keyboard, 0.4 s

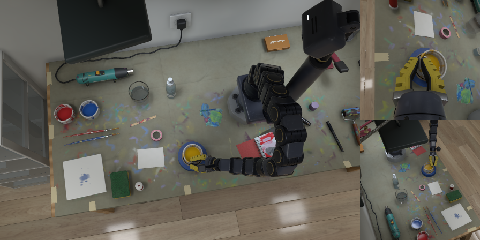R 51 1160 215, -76 62 17, 4 -23 97, 0. Camera 1227, 0 95 31, 100 0 0

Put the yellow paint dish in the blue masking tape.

> f9
